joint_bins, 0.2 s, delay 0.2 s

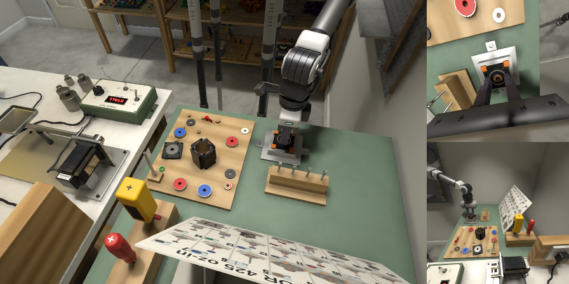R joints -89 103 105 110 82 72 71, 619 279 61, -1 1 -100, -100 -1 1, 28. Torso joints 638. Base. Camera 1103 255 612, -58 -23 -78, -29 96 -7

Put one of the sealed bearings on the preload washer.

128 128 128 128 128 128 128 0 128 128 128 128
